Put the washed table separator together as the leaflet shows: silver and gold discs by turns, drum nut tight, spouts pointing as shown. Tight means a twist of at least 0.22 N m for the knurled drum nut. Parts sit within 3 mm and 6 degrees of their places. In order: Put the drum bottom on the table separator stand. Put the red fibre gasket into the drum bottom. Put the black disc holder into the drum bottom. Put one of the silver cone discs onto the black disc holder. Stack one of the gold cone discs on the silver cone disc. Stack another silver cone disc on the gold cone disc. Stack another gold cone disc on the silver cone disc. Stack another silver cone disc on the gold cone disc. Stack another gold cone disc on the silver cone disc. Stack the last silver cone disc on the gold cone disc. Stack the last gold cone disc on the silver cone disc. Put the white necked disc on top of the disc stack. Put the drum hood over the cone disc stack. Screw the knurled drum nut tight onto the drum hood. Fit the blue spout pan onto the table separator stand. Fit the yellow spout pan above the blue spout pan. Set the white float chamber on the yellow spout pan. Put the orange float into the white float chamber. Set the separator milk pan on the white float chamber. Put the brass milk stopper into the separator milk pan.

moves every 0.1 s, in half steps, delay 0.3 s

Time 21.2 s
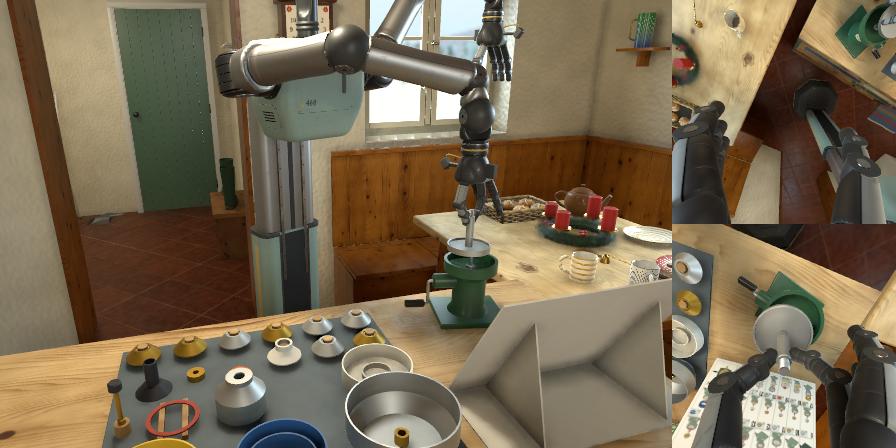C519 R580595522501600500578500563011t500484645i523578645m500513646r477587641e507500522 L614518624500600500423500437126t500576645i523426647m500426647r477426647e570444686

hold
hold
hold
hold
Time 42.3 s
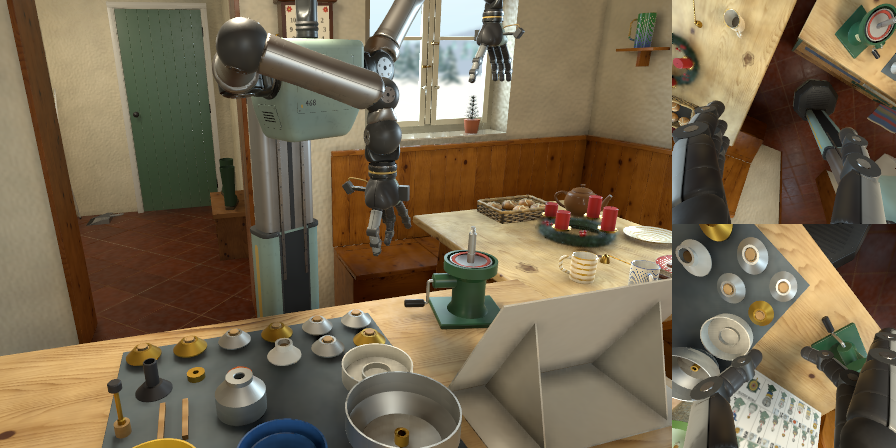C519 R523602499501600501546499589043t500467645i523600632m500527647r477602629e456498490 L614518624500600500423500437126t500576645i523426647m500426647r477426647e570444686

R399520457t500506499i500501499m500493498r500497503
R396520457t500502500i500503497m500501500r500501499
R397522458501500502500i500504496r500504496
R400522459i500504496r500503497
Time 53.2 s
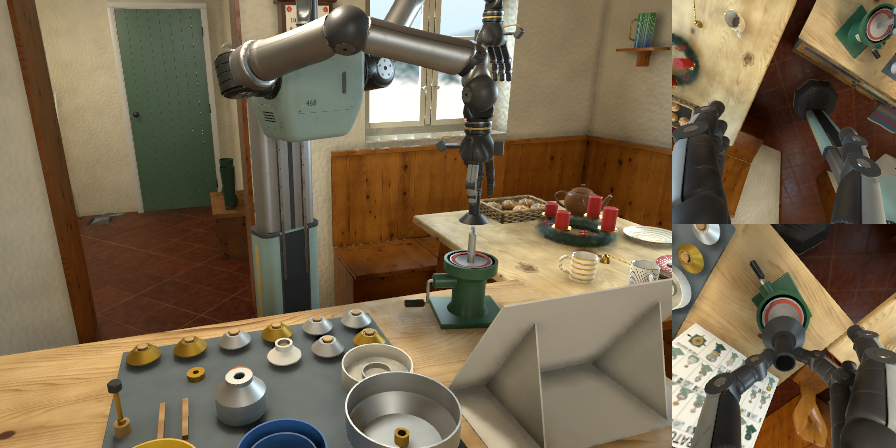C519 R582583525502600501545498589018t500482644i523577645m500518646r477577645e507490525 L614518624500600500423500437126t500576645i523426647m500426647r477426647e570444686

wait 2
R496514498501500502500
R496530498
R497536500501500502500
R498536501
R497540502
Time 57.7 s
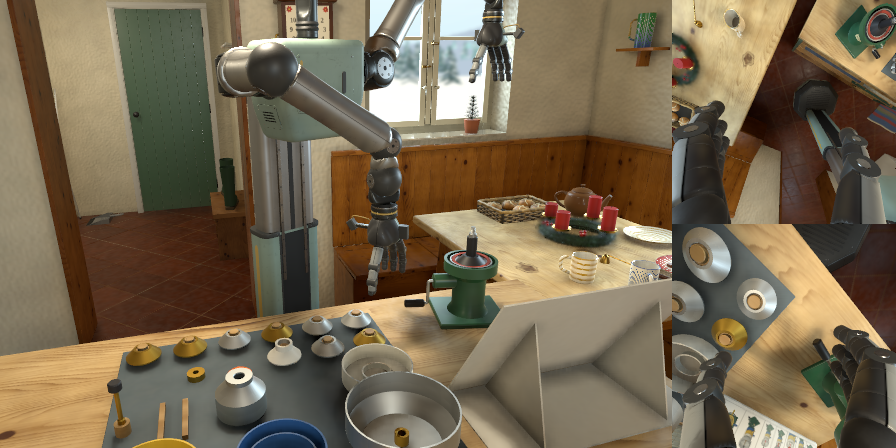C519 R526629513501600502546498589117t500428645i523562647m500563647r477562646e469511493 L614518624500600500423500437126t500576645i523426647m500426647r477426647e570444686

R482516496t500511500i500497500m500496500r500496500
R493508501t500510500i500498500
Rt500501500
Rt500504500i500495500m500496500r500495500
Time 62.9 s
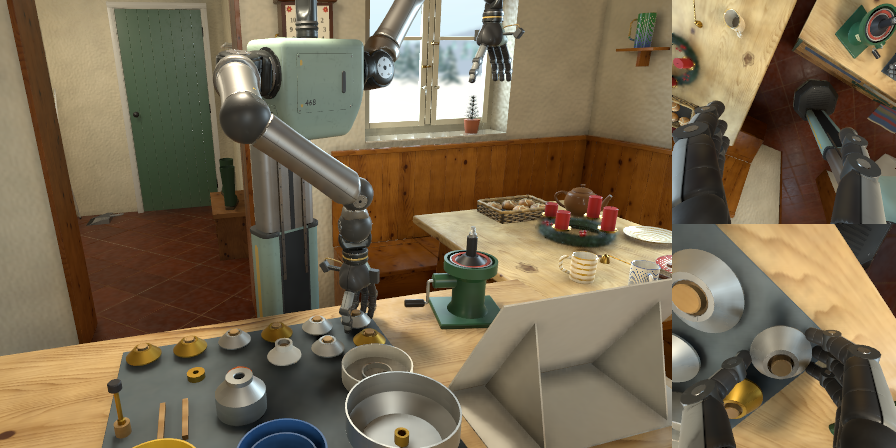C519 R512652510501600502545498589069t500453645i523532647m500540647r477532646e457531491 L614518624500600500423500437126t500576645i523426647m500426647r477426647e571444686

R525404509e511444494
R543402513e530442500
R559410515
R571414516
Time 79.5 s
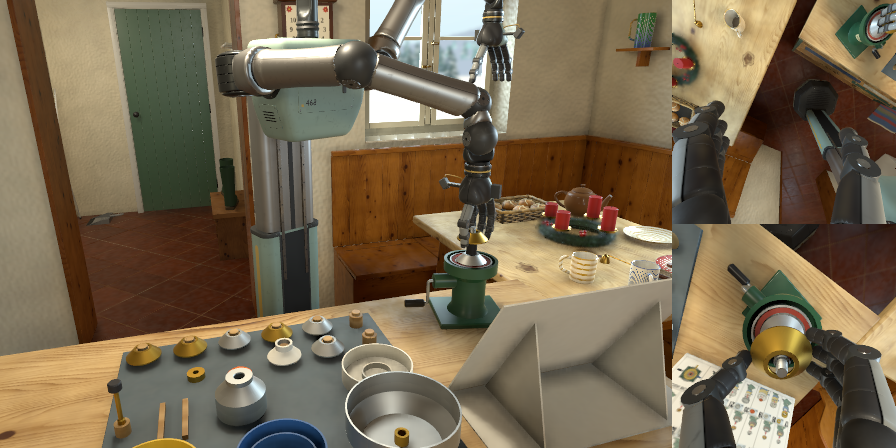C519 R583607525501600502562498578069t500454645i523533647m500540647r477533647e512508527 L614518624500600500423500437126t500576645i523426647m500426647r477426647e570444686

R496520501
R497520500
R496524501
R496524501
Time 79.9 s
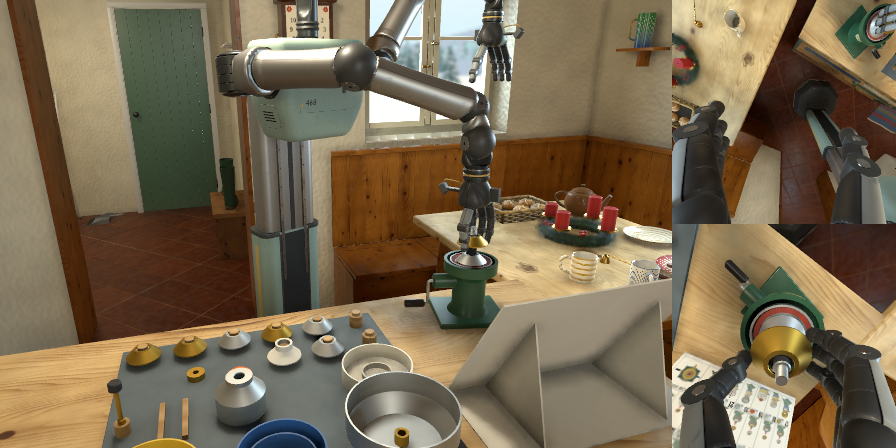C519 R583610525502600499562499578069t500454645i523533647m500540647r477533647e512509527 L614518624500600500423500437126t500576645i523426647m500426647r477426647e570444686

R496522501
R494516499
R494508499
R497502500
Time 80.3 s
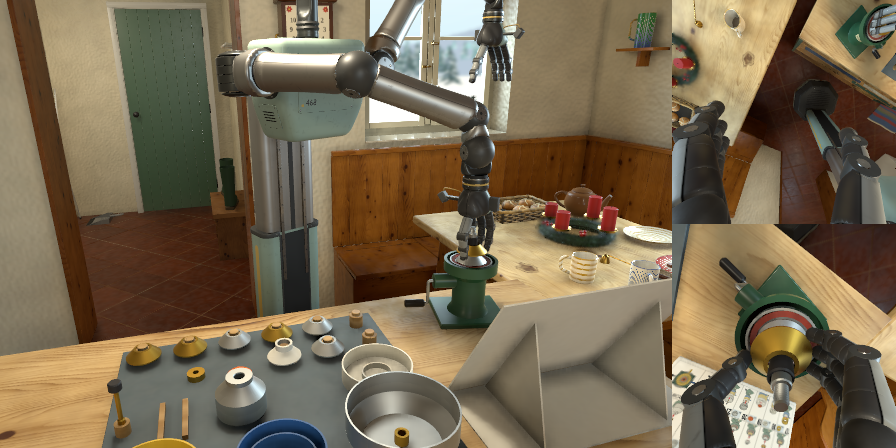C519 R583616525502600499562499578069t500454645i523533647m500540647r477533647e512513528 L614518624500600500423500437126t500576645i523426647m500426647r477426647e570444686

hold
hold
hold
R496496501t500502500i500499500m500499500r500498500
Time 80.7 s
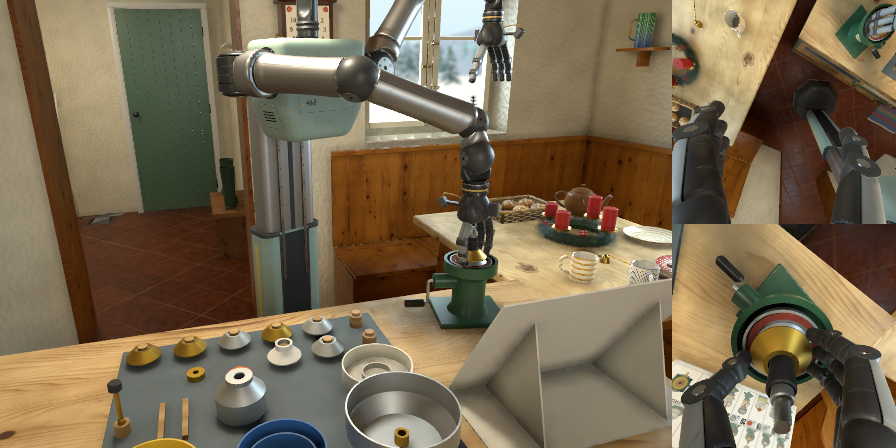C519 R583619525502600499562499578069t500454645i523533647m500540647r477533647e513515528 L614518624500600500423500437126t500576645i523426647m500426647r477426647e570444686

R496494501t500499500i500499500m500499500r500499500
Ri500501500m500501500r500501500
R496494501t500499500
R494478502t500499500i500502500m500502500r500502500
R488462504i500502500m500502500r500502500
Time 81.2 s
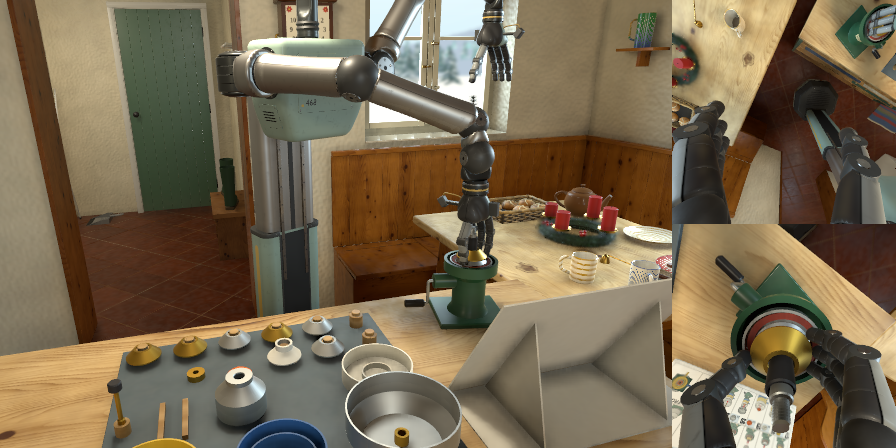C519 R583618525502600499562499578070t500453645i523533647m500540647r477533647e513515528 L614518624500600500423500437126t500576645i523426647m500426647r477426647e570444686

R461458515t500495500i500505500m500506500r500505500
R432464530t500493500i500511500m500508500r500511500
R412482540t500495500i500513500r500513500
R403502545t500498500
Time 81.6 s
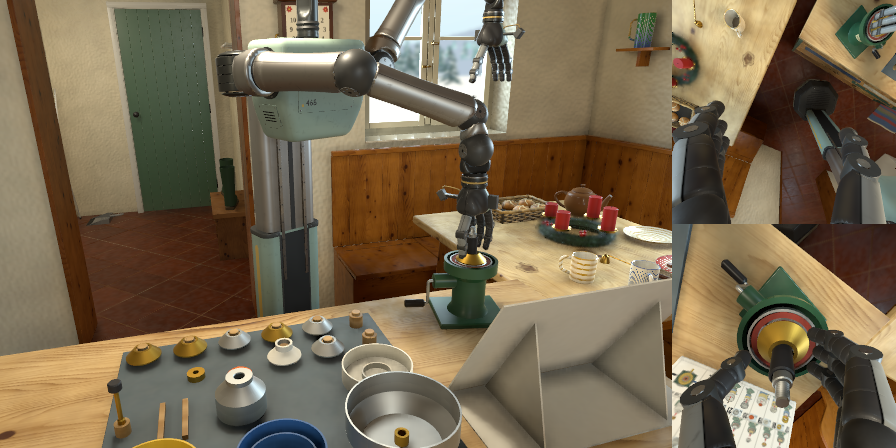C519 R581613526502600499562499578072t500452645i523535647m500542647r477535647e511512526 L614518624500600500423500437126t500576645i523426647m500426647r477426647e570444686

R403518545e454502454
R402524543t500502500
R403526538
R399528530t500502500
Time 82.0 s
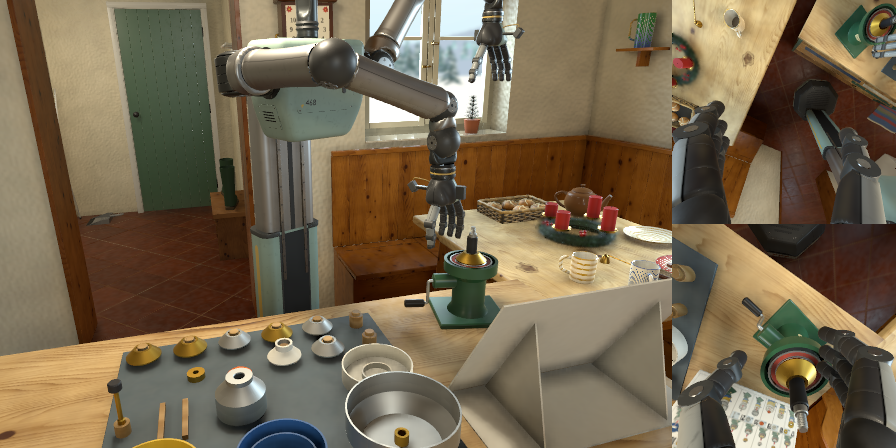C519 R563611534503600499563499578084t500447645i523548647m500549647r477548647e500507512 L614517624500600500423500437126t500576645i523426647m500426647r477426647e570444686

R399528517
R395530505e447514465 Le504500495
R397530488e440514465
R401532473e429514464
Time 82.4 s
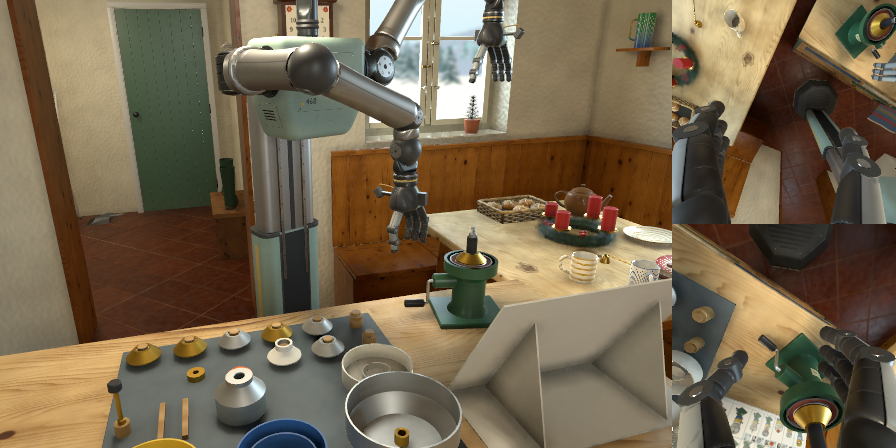C519 R542617542502600499563499578083t500448645i523548647m500549647r477549647e489509504 L614518624499600500423500437126t500576645i523426647m500426647r477426647e571444686

R409532457
R416528441501500502500
R424528428
R430528420e409502477
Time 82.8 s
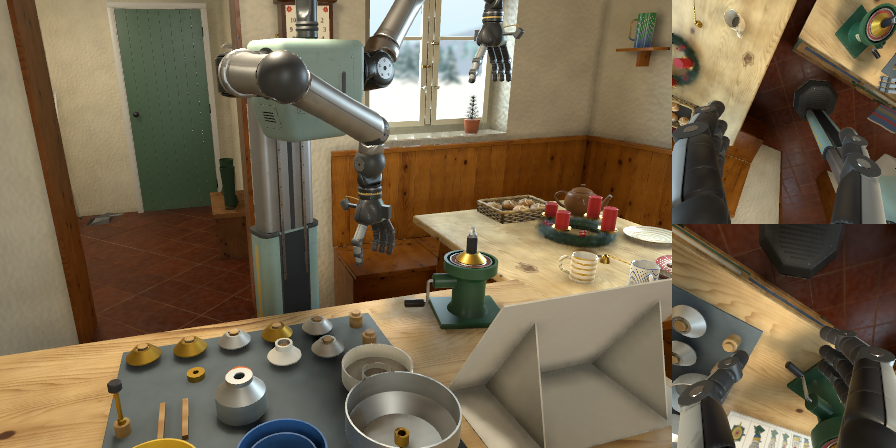C519 R520624538502600500563499578083t500449645i523549647m500549647r477549647e475513495 L614518624500600500423500436126t500576645i523426647m500426647r477426647e571444686

R436528418501500502500e413502482
R439528418e407518488
R438530424e412524495
R442530431e429516499
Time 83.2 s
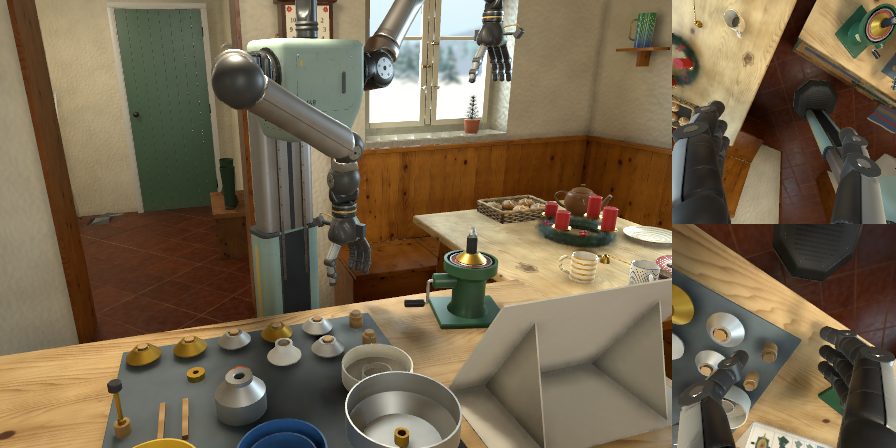C519 R504630522502600500563499578083t500449645i523549647m500549647r477549647e455514489 L614518624500600500423500437126t500576645i523426647m500426647r477426647e571444686

R454530450500500500500e447524503
R471524469e462524504
R483516485e480518503
R494508495
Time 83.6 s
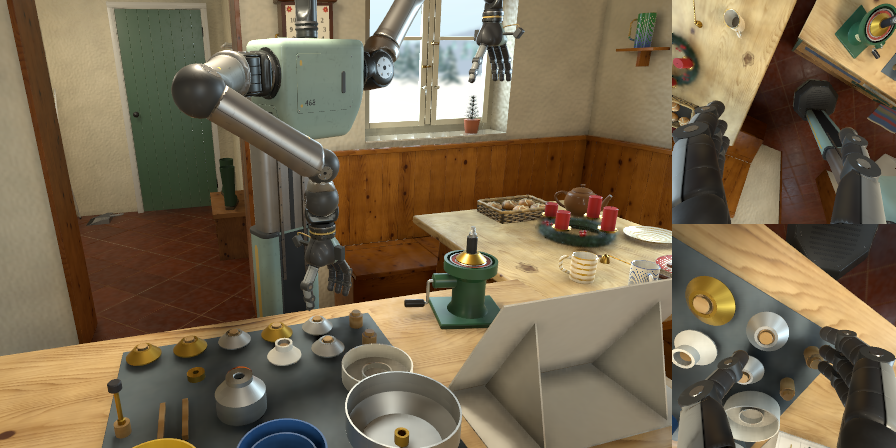C519 R492637506501600501563499578083t500449645i523548647m500549647r477549647e437518488 L614517624500600500423500437126t500576645i523426647m500426647r477426647e571444686

R496504501
hold
hold
hold
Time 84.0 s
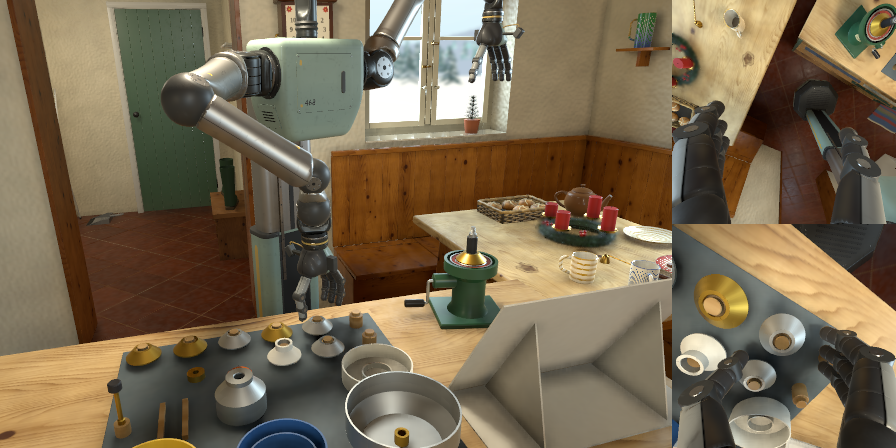C519 R489640503501600501563498578083t500449645i523549647m500549647r477549647e431522488 L614518624500600500423500437126t500576645i523426647m500426647r477426647e571444686

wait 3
R501500502
R504500502
R501498502
R498498501
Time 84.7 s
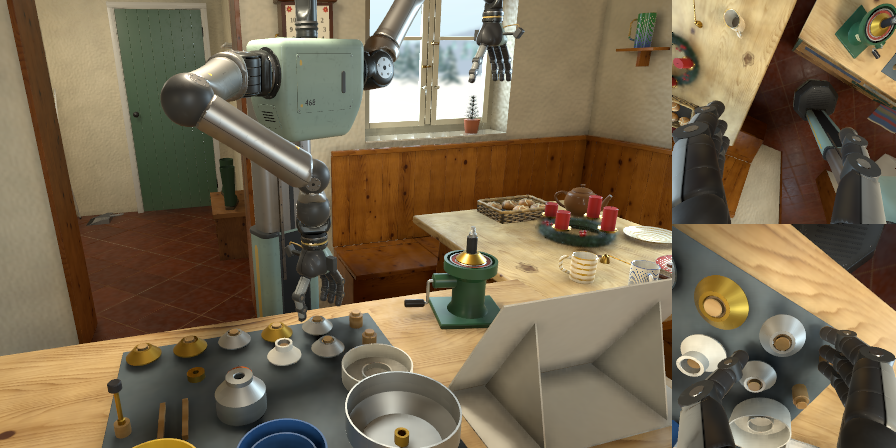C519 R489640503501600501563498578083t500449645i523549647m500549647r477549647e431522488 L614518624500600500423500437126t500576645i523426647m500426647r477426647e571444686

hold
R497502502
R494520502500498500500
R492538503
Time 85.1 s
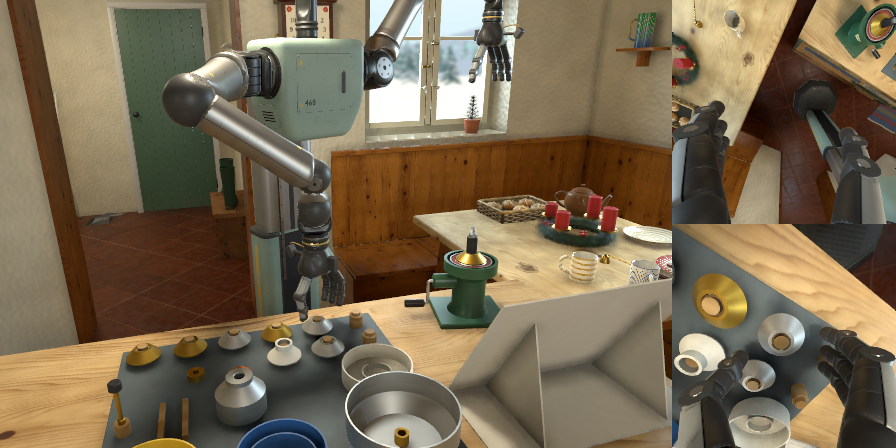C519 R489640503501600501563498578083t500449645i523549647m500549647r477549647e432522488 L614518624500600500423500437126t500576645i523426647m500426647r477426647e571444686

R494546502
R497544500
R498532501
R500514503
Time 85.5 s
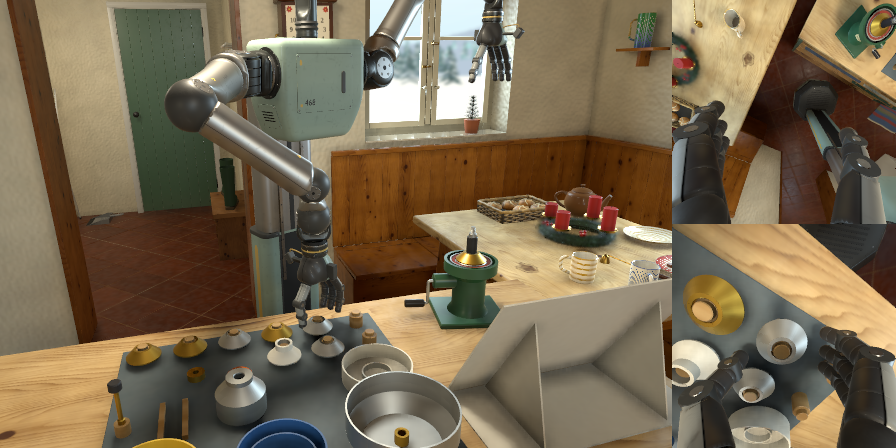C519 R489645503501600501562498578083t500449645i523549647m500549647r477549647e432525489 L614517624500600500423500437126t500576645i523426647m500426647r477426647e571444686

R498504501
hold
hold
hold
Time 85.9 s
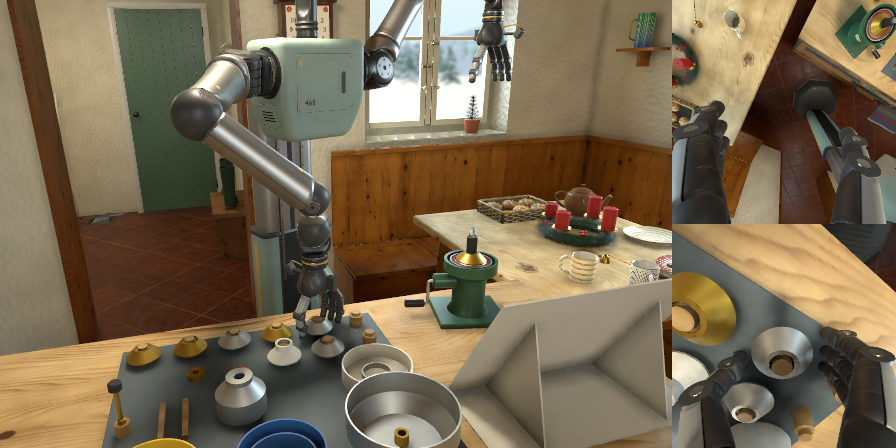C519 R489652503501600501562499578083t500449645i523549647m500549647r477549647e434529489 L614518624500600500423500437126t500576645i523426647m500426647r477426647e571444686

hold
Rt500504500i500497500m500497500r500497500
Rt500505500i500496500m500495500r500496500
Rt500505500i500496500
Ri500495500m500495500r500496500
Rt500503500i500495500m500495500r500496500
Ri500495500m500495500r500496500
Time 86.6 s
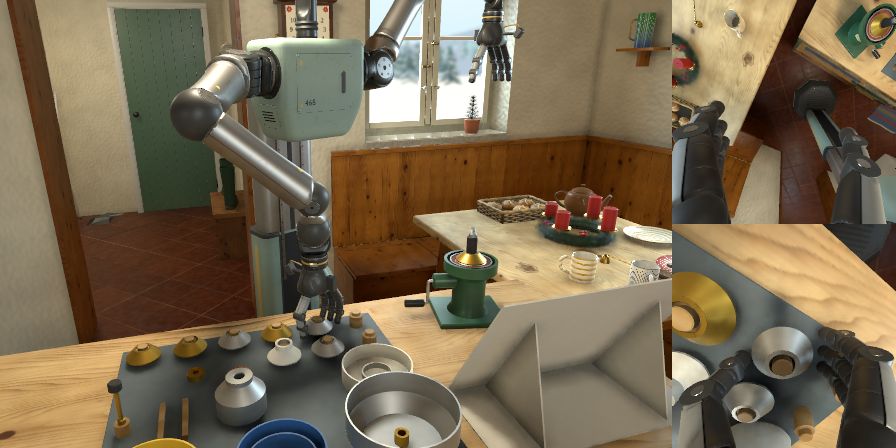C519 R489652503501600501562499578077t500452645i523546647m500546647r477546647e434529489 L614518624500600500423500437126t500576645i523426647m500426647r477426647e571444686

Rt500503500i500495500m500495500r500495500
Rt500499500i500495500m500500499r500495500
Ri500495500r500495500
Ri500495500r500495500
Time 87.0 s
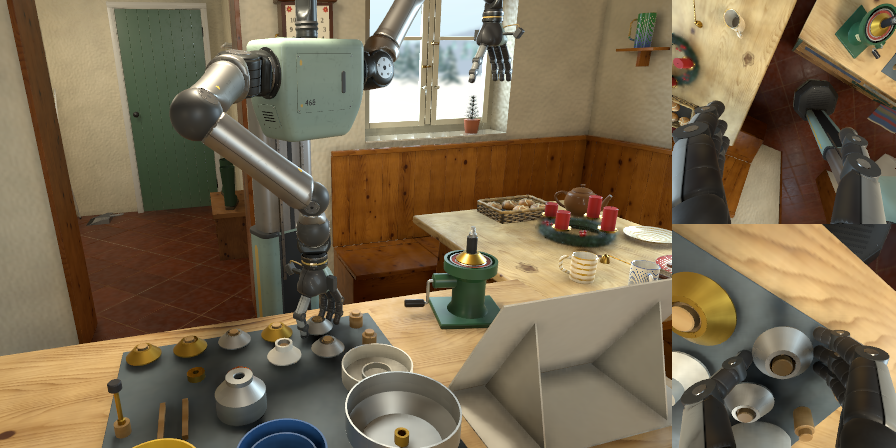C519 R488652503501600501562499578070t500454645i523541647m500541647r477542647e434529489 L614518624500600500423500437126t500576645i523426647m500426647r477426647e571444686

Ri500495500m500500501r500495500
Ri500495500m500500501r500495500
Ri500495500r500494500
Ri500499500r500499500
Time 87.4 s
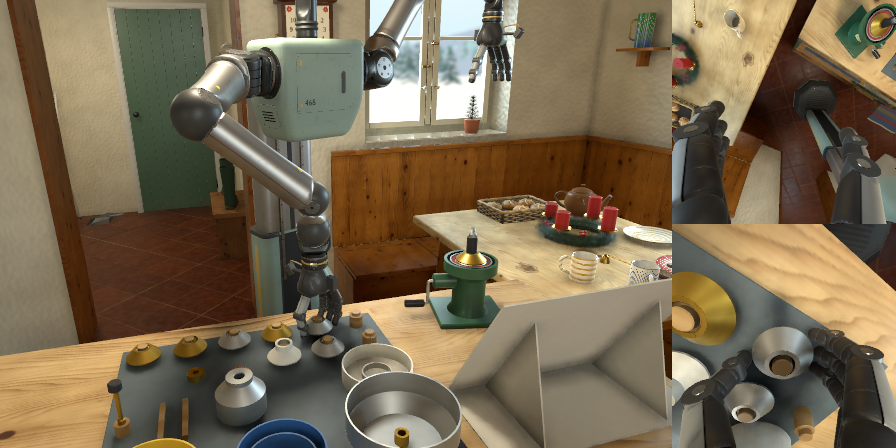C519 R489652503501600501562499578071t500453645i523535647m500542646r477536647e434529489 L614518624500600500423500437126t500576645i523426647m500426647r477426647e571444686

Rt500505500i500499500m500498500r500499500
Rt500507500r500499499
Ri500499499m500498500
Ri500497499m500498500r500497499
Rr500496499
hold
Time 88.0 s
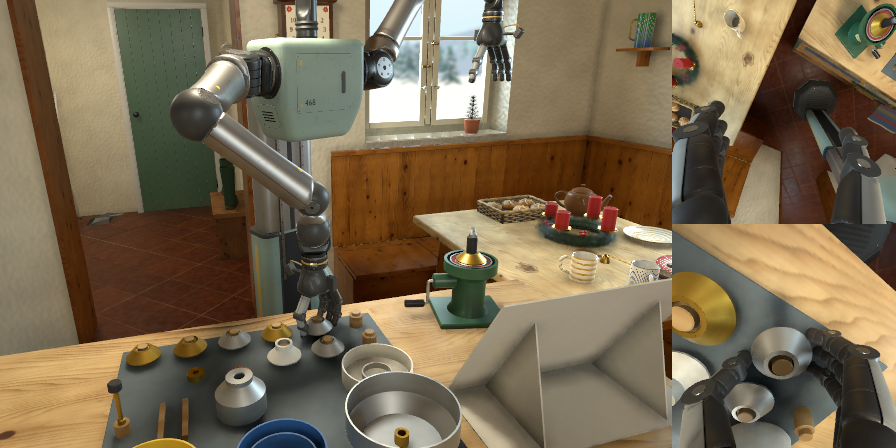C519 R488652503501600501562499578069t500454645i523533647m500541647r477534647e434529489 L614518624500600500423500437126t500576645i523426647m500426647r477426647e571444686

hold
R498478501
R500454503
R511430504e498460494
R525416509e509454493
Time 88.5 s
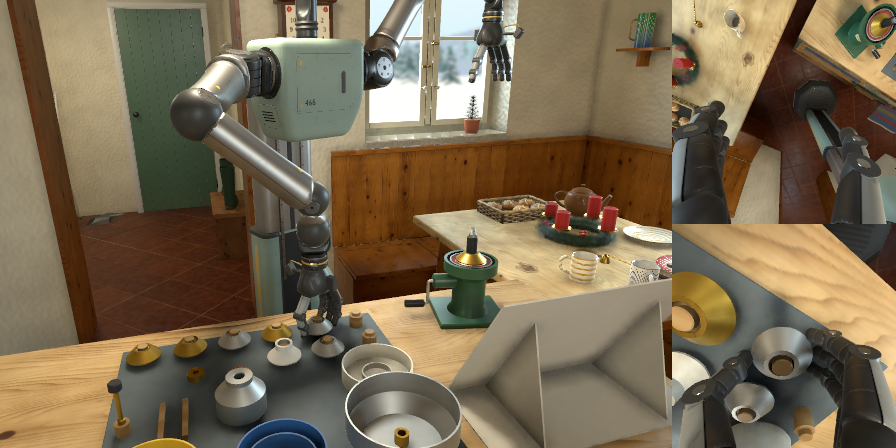C519 R488652503501600501562499578069t500454645i523533647m500540647r477534646e434529489 L614518624500600500423500437126t500576645i523426647m500426647r477426647e571444686

R547412512e531458494
R565420518e552462495
R579426520
R582432520
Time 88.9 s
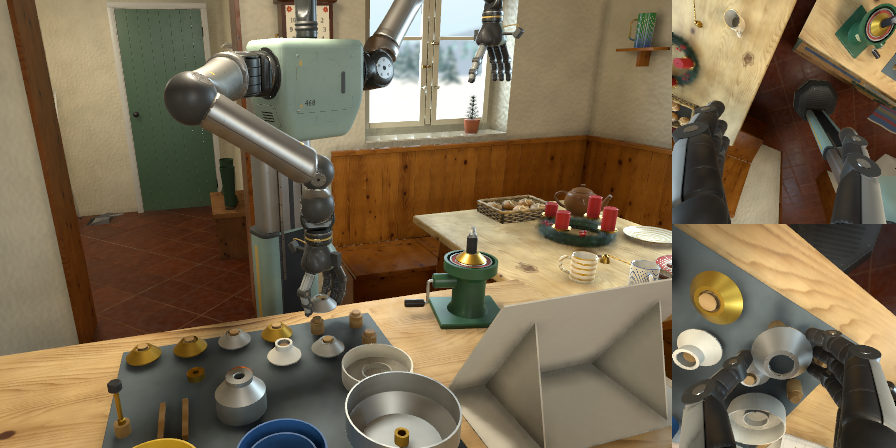C519 R492636504501600501562498578069t500454645i523533647m500540647r477534646e433521488 L614517624500600500423500437126t500576645i523426647m500426647r477426647e571444686

R586436522
R586440522
R587440524
R587440521e582466520
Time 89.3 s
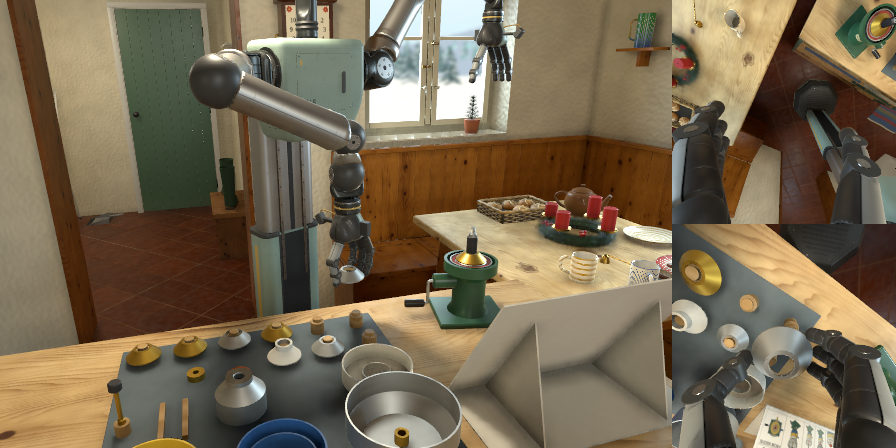C519 R510621508501600501562498578069t500454645i523533647m500540647r477534646e445514488 L614518624500600500423500437126t500576645i523426647m500426647r477426647e571444686

R587444521501500502500e589454530
R588446523e589450537
R588448523e581462539
R590450524e577462544
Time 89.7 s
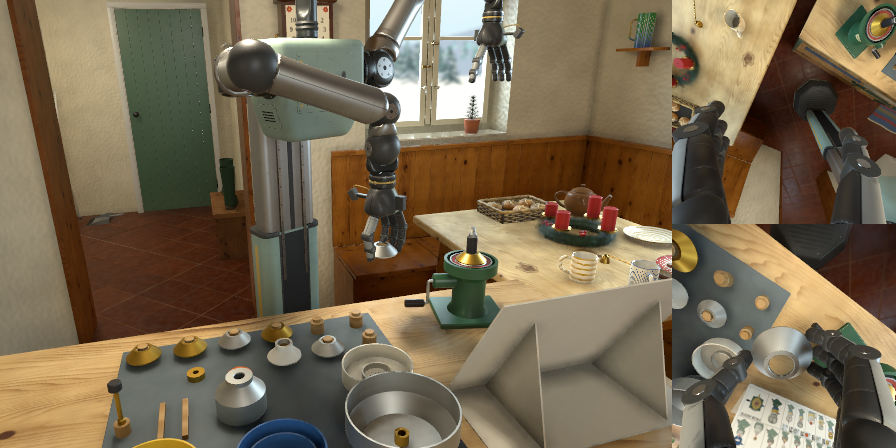C519 R527610512501600501562499579069t500454645i523533647m500540647r477534646e462507491 L614518624500600500423500437126t500576645i523426647m500426647r477426647e571444686

R591452523e583462555
R594456523e583468562
R595466525
R598476525
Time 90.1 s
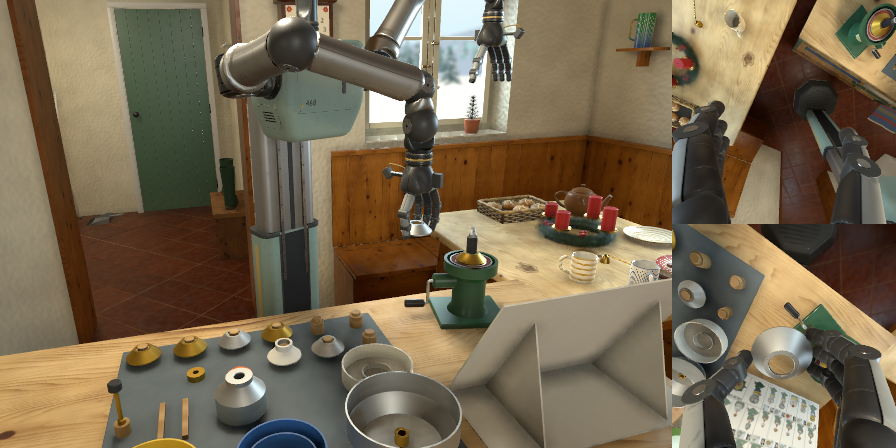C519 R550597518500600502562499579069t500454645i523533647m500540647r477534646e481498499 L614518624500600500423500437126t500576645i523426647m500426647r477426647e571444686

R594500523
R584526521
R557546514
R528556506
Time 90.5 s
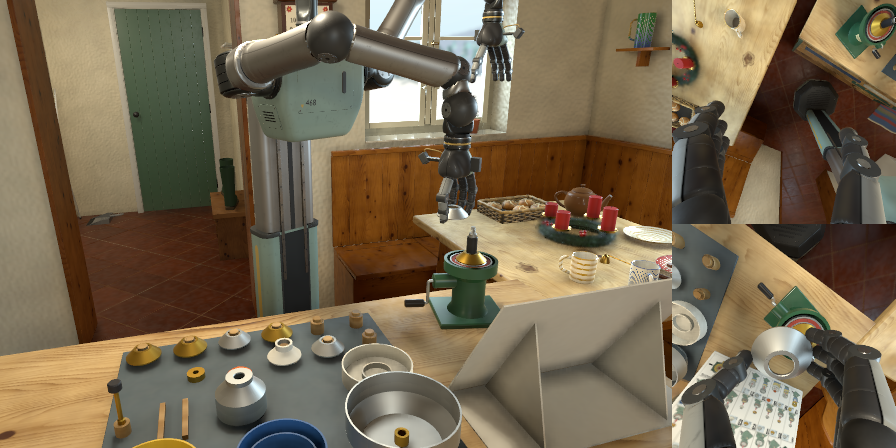C519 R572591523500600502562499579069t500454645i523533647m500540647r477534646e499494514 L614518624500600500423500437126t500576645i523426647m500426647r477426647e571444686

R506554501
R496544498
R493526498
R496512501
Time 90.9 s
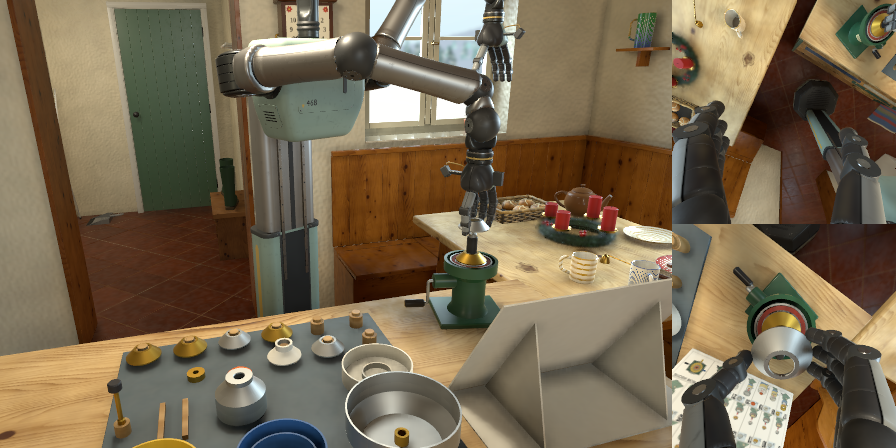C519 R583602526500600502562499579069t500454645i523533647m500540647r477534646e512503527 L615518624500600500423500437126t500576645i523426647m500426647r477426647e571444686

R497504502
hold
hold
hold
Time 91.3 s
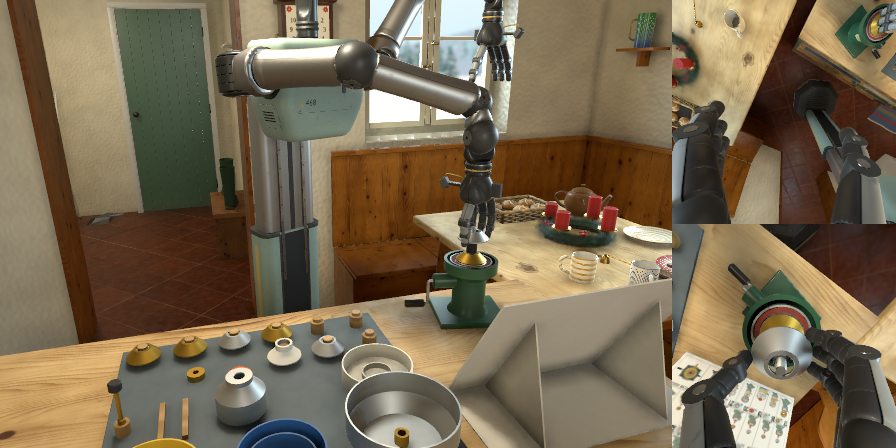C519 R583607525500600501562499579069t500454645i523533647m500540647r477534646e512508528 L614518624500600500423500437126t500576645i523426647m500426647r477426647e571444686

hold
hold
R494498499
R492496499
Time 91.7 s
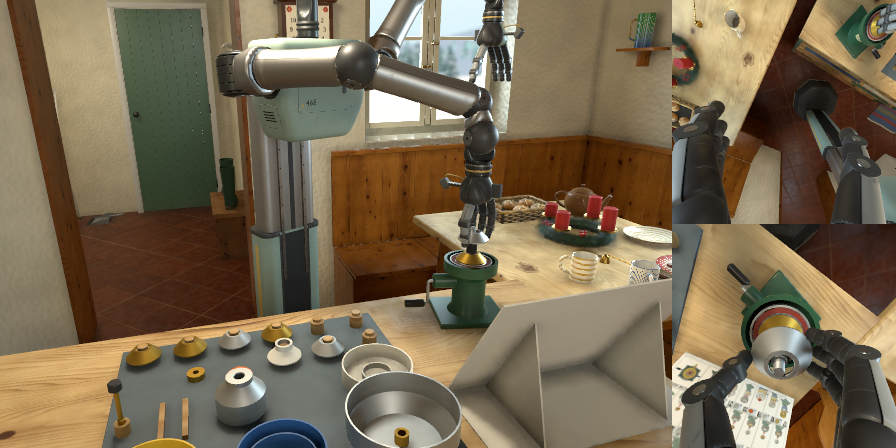C519 R583607526500600501562499579069t500454645i523533647m500540647r477534646e512508528 L614518624500600500423500436126t500576645i523426647m500426647r477426647e571444686

hold
hold
hold
hold
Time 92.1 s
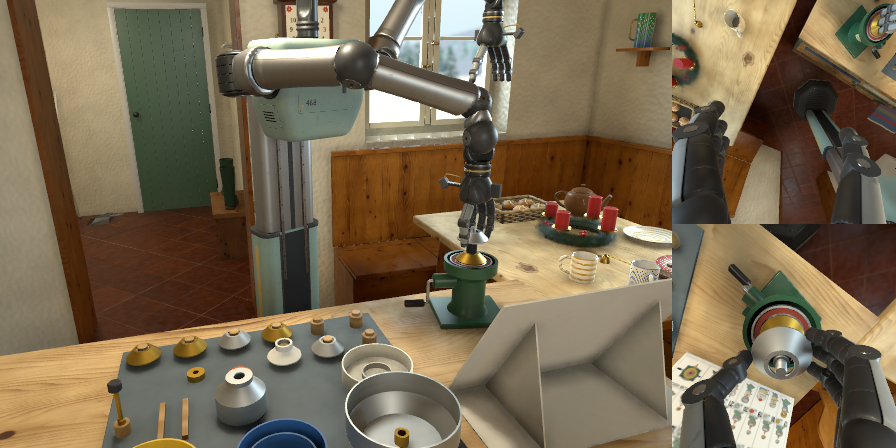C519 R583607525500600501562499579069t500454645i523533647m500540647r477534646e512508527 L614518624500600500423500437126t500576645i523426647m500426647r477426647e571444686

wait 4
R496510501
R496520501501500502500
R496522501
R497520500
